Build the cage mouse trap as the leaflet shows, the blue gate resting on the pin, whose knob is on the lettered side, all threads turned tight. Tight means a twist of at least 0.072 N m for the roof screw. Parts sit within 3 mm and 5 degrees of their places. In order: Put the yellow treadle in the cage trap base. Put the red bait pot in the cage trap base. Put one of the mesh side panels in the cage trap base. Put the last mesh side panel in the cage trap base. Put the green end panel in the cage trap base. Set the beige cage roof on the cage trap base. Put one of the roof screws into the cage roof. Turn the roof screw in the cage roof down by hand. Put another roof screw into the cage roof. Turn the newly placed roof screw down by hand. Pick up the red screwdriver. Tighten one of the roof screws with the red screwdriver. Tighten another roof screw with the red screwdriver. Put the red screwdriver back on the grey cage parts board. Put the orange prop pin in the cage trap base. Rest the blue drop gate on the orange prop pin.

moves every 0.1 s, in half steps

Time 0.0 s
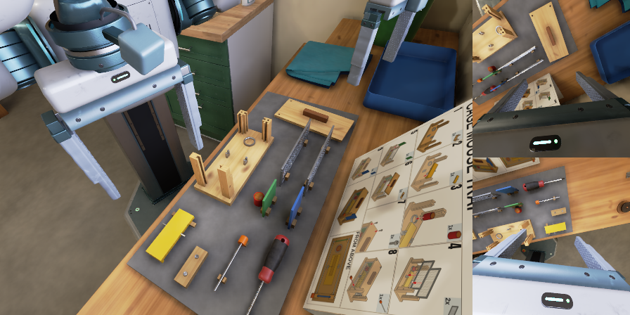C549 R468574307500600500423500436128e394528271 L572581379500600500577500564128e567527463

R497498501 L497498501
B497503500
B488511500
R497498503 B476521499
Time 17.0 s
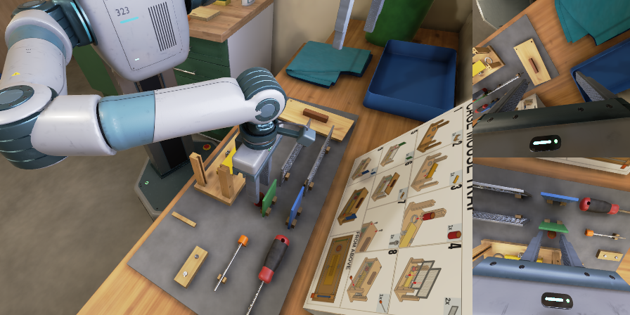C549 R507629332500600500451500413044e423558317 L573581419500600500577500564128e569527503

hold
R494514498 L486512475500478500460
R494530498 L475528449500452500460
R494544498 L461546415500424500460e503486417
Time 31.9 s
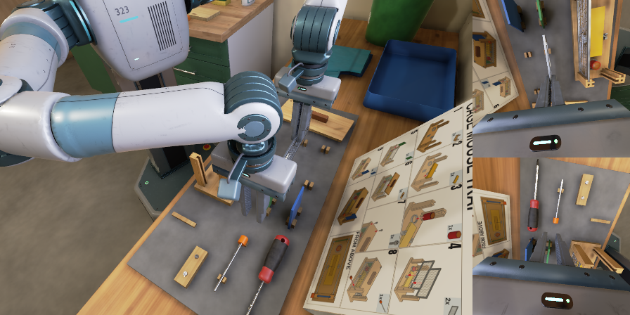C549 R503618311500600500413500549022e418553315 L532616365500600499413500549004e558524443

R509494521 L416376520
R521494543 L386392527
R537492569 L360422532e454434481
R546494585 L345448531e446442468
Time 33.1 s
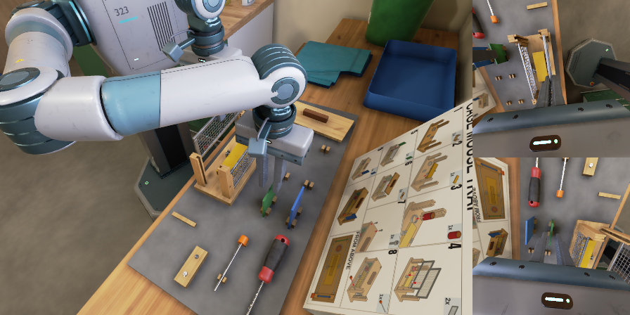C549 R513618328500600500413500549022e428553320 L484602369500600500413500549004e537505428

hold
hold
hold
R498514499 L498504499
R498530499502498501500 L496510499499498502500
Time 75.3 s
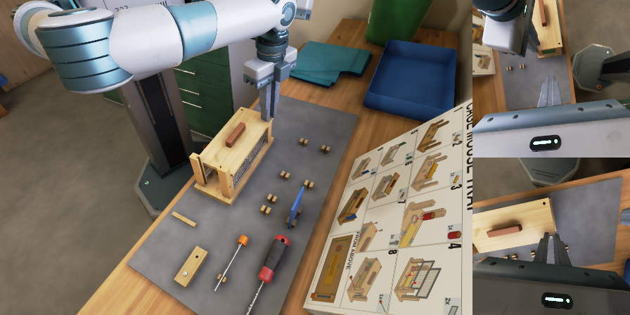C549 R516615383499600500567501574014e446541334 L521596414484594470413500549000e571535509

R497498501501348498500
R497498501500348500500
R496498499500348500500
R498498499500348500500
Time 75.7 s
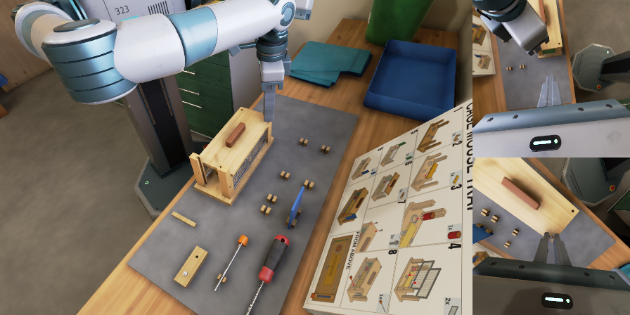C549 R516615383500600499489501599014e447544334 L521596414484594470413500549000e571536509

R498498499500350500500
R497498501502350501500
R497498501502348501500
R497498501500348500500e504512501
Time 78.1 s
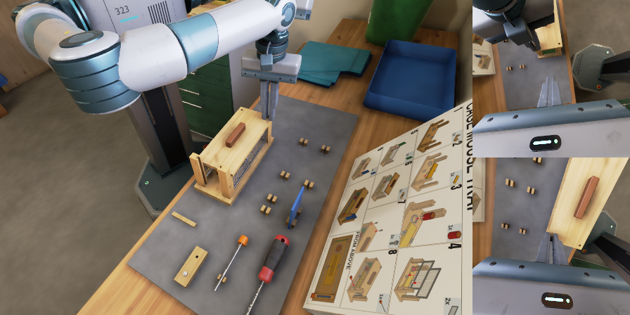C549 R516615383499600500410499544008e447548333 L521596414484594470413500549000e571536509

R497498501498650499500e502480505
R497498501498650499500
R497498501498652499500
R497498501501652498500
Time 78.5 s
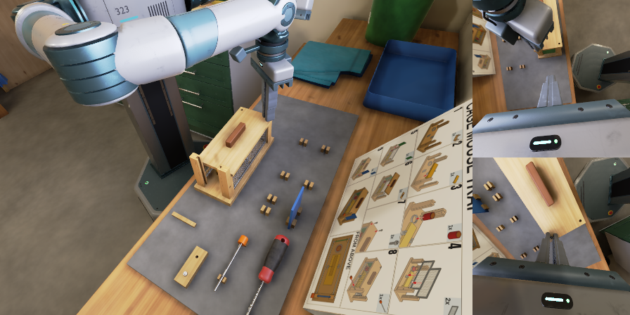C549 R516615383499600500473500596008e447544334 L521596414484594470413500549000e571536509

R497498501501652498500
R497498501500652500500
R497498501500652500500
R498498499500652500500
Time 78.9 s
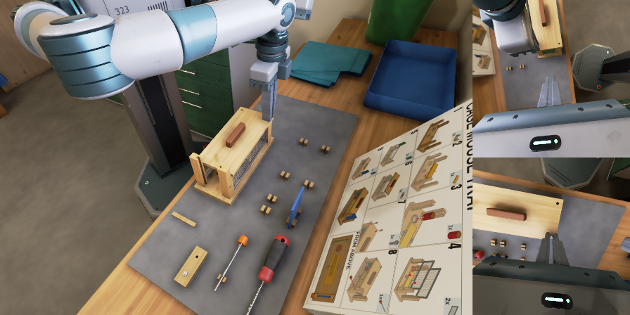C549 R516615383500600500555500583008e446542334 L521596414484594470413500549000e571536509

R498498499498652499500
R498498499498652499500
R498498499500652500500
R497498501500652500500e503472510
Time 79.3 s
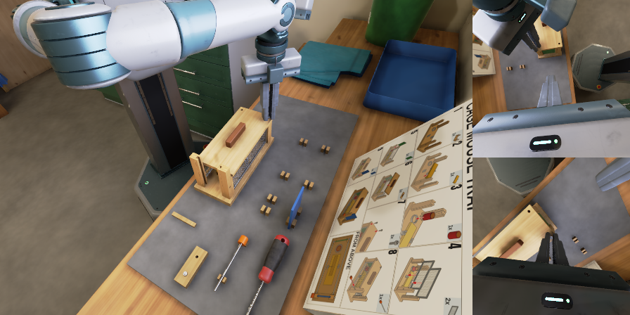C549 R516615383500600500599500513008e446538335 L521596414484594470413500549000e571536509

R497498501500650500500
R497498501500622500500
R497498501500576500500
hold
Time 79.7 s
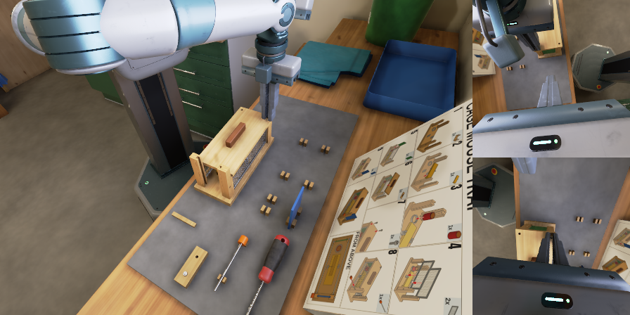C549 R516615383500600500585500448008e446534336 L521596414484594470413500549000e571536509

hold
hold
hold
R496498500500452500510
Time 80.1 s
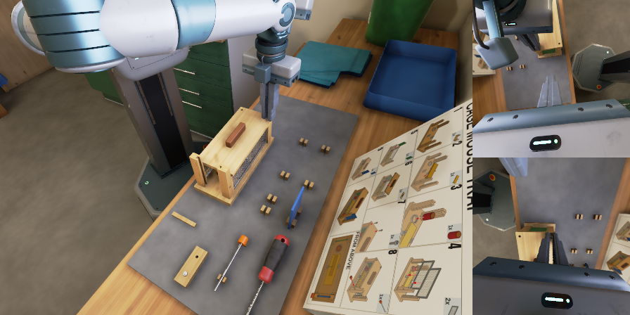C549 R516615383500600500581500441008e446533336 L521596414484594470413500549000e571536509

R496498500500404500506
R496498499500366500500
R498498499500354500500
R498498499500350500500
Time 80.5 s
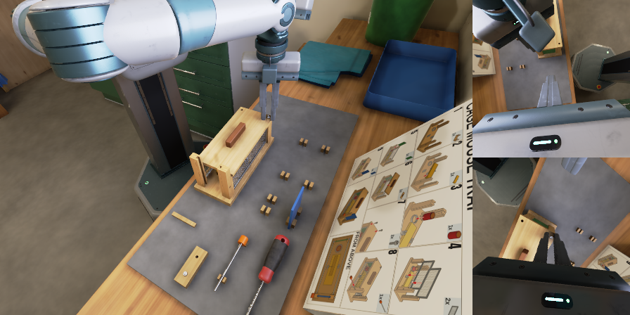C549 R516615383500600500600500498014e446537335 L521596414484594470413500549000e571536509

R497498501500350500500
R498498499500348500500
R497498501500348500500
R498500499500348500500
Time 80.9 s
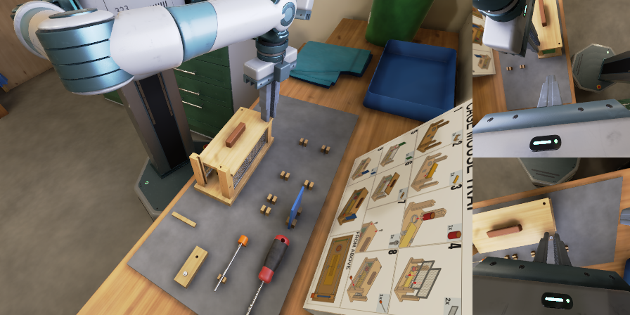C549 R516615383499600500575501566014e446541334 L521596414484594470413500549000e571536509

R497498501501348498500
R496498500500348500500
R496498500500348500500
R498498499500350500500
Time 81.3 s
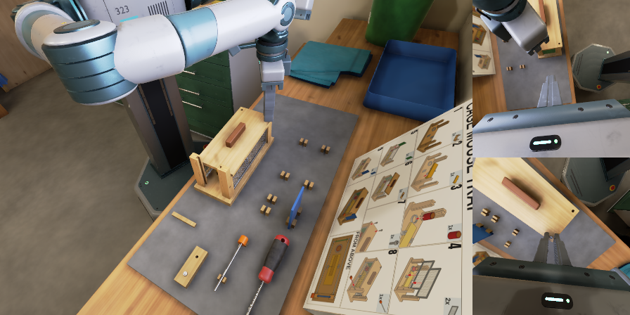C549 R516615383500600499489501599014e446544334 L521596414484594470413500549000e571536509

R497498501502350501500
R497498501502348501500
R497498501500348500500e504510501
R498498499500348500500
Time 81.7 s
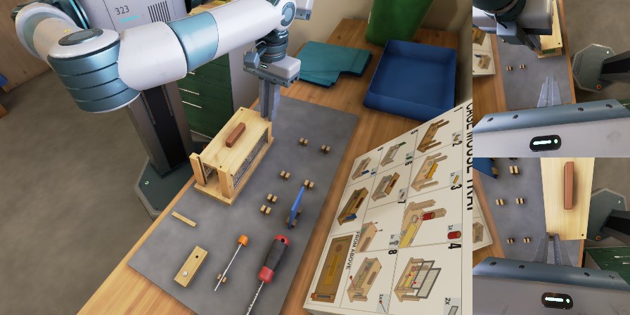C549 R516615383500600500418500557014e447547333 L521596414484594470413500549000e571536509

R496498499500348500500
R498498499500348500500
R497500501500348500500
R497498501500348500500
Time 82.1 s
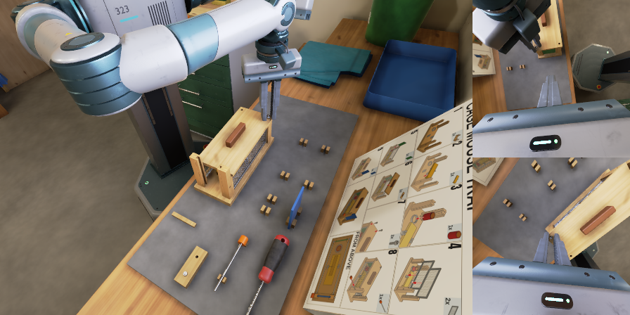C549 R516615383500600499403500475014e447549333 L521596414484594470413500549000e571535509

R497498501500348500500
R496498500500348500500
R496498499500350500500
R497498501500356500500
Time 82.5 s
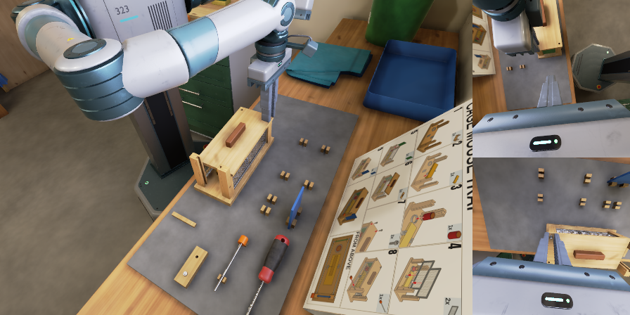C549 R516615383500600500455500411014e447551333 L521596414484594470413500549000e571535509

R497498501500426500500
R497500501500518500486
R497498501500596500500
R497498501500636500500
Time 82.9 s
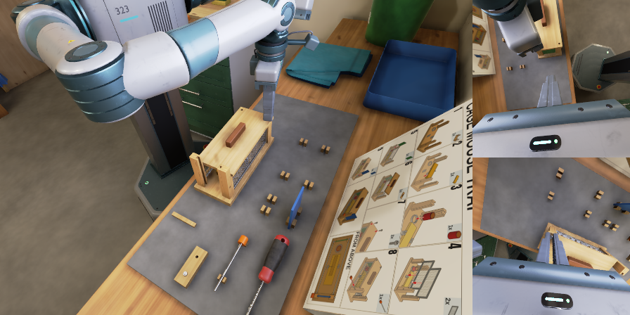C549 R516615383500600500468500405008e447551333 L521596414484594470413500549000e571535509

R497498501500648500500
R497498501500650500500e501486503
R497498501500652500500
R497498501500652500500
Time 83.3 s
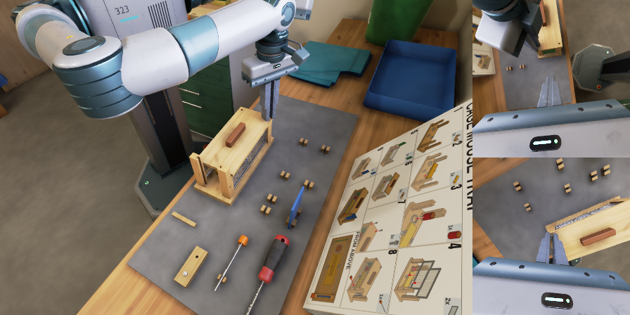C549 R516615383500600500408500461008e447549333 L521596414484594470413500549000e571536509

R498498499500652500500
R498498499500652500500
R497498501498652499500
R497498501498652499500
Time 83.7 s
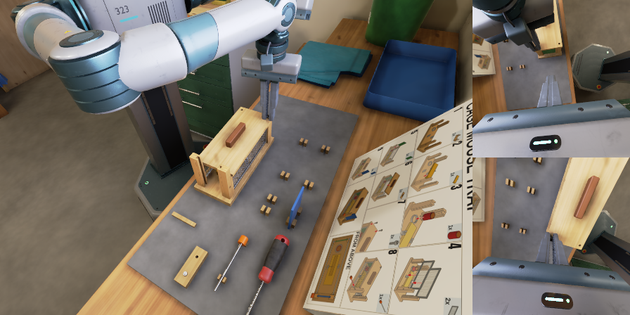C549 R516615383499600500406499534008e447547334 L521596414484594470413500549000e571536509

R497498501498650499500
R497498501500650500500
R497498501501652498500
R497498501501652498500e497482501
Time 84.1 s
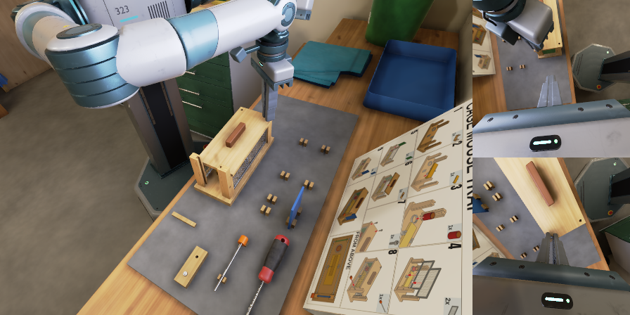C549 R516615383499600500473500596008e447545334 L521596414484594470413500549000e571536509

R497498501498652499500
R497498501500652500500
R497498501500652500500
R497498501500652500500
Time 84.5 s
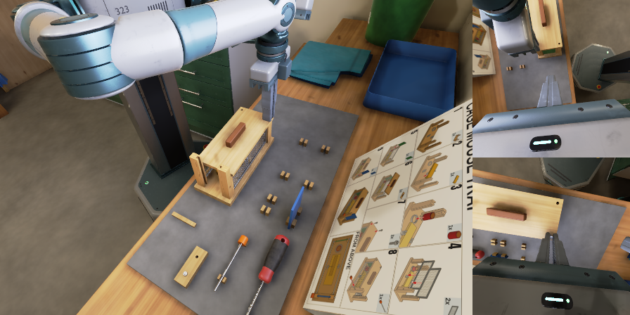C549 R516615383500600500556500583008e446542334 L521596414484594470413500549000e571536509

R497498501500652500500
R497498501500652500500
R497498501500652500500
R497498501500652500500
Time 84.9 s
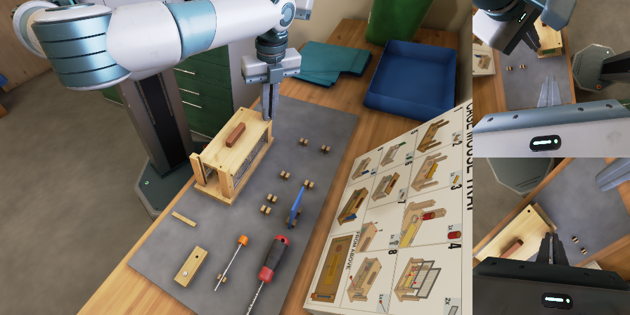C549 R516615383500600500599500513008e446538335 L521596414484594470413500549000e571536509

R497498501500650500500
R497498501500622500500
R497498501500576500500
hold
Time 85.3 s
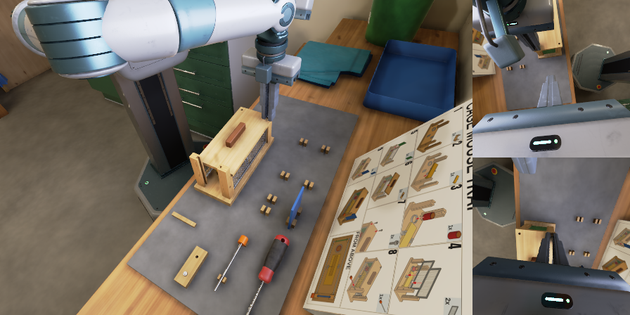C549 R516615383500600500583500445008e446535336 L521596414484594470413500549000e571536509

hold
hold
hold
R496498499500452500510
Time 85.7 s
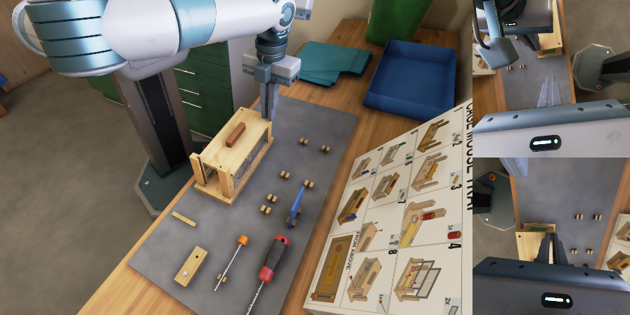C549 R516615383500600500581500441008e446535336 L521596414484594470413500549000e571536509

R496498499500406500506
R496498499500366500500e503520497
R497498501500354500500
R497498501500350500500
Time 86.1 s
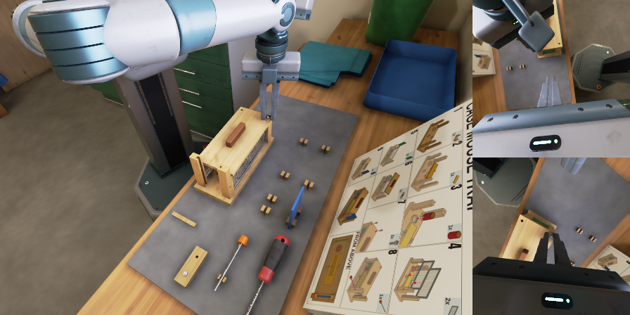C549 R516615383500600500600500498014e446537335 L521596414484594470413500549000e571536509

R497498501500352500500
R498498499500416500500
R497498501500508500486
R496500500500590500500
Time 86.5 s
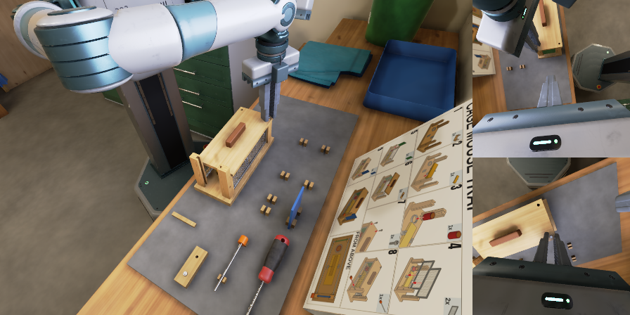C549 R516615383500600500587501550014e446540335 L521596414484594470413500549000e571536509

R497498501500634500500
R497498501500648500500
R498498499498652499500
R498498499498630499500e501460513
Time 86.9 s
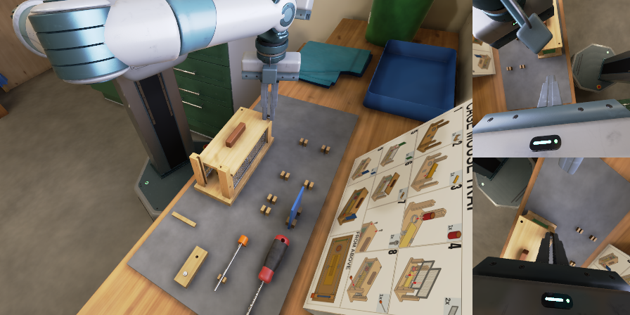C549 R516615383500600500597500475008e446536335 L521596414484594470413500549000e571536509

R497498501500586500500
R497498501500542500500
hold
hold
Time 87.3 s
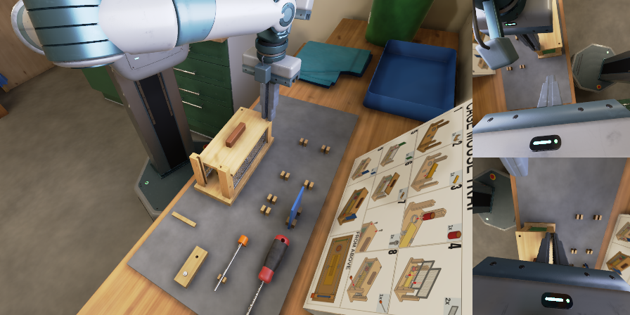C549 R516615383500600500581500441008e446532337 L521596414484594470413500549000e571536509

hold
R496498500500500500510
R496498500500500500508
hold
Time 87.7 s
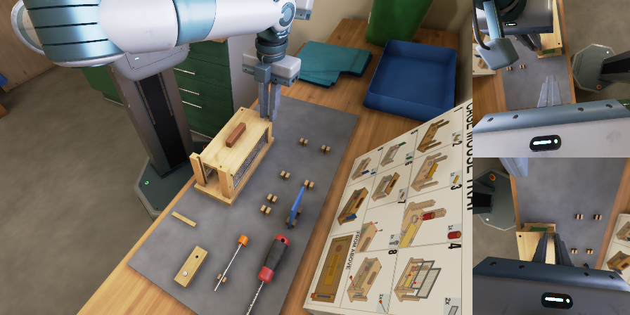C549 R516615383500600500581500441016e446532337 L521596414484594470413500549000e571536509

R498498499
R498496499
R495482496500494500500
R491464490500486500500
R478452463500458500500
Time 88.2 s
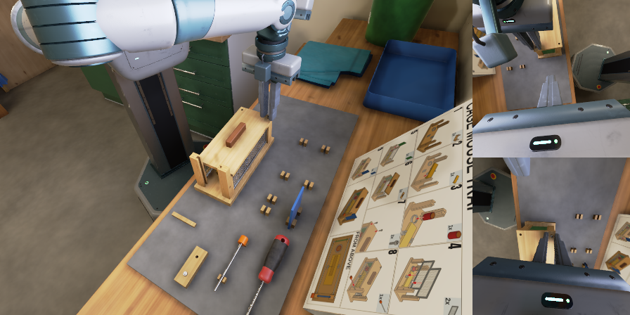C549 R516614382500600500582500442016e445531336 L521596414484594470413500549000e571536509

R465450436500428500500
R453456414501402498500
R446464403501390498504
R444472398500384500500
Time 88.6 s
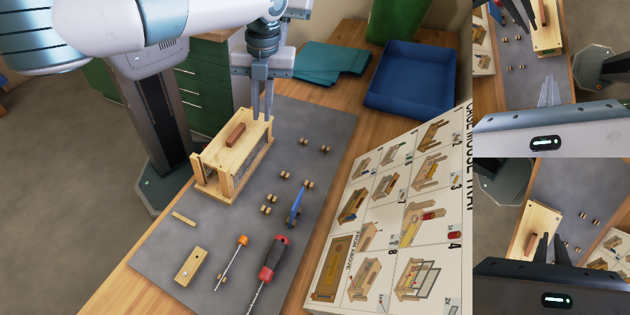C549 R509606370500600500599500486019e435530329 L521596414484594470413500549000e571536509

R444478398500382500500
R444482398500380500500
R444486398500380500500
R444492398498380499500
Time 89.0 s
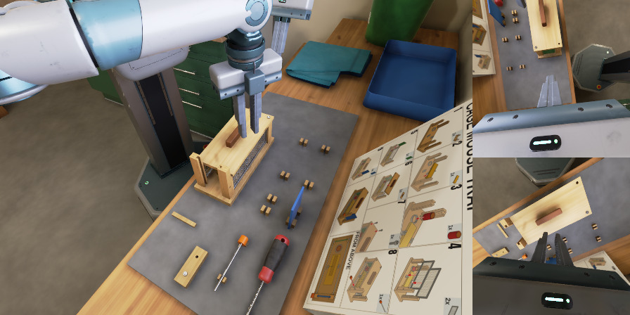C549 R501603353500600501586499550020e422534320 L521596414484594470413500549000e571536510

R443494395498380499500
R444498398498380499500e429522467
R442500397500380500500
R444504398500380500500
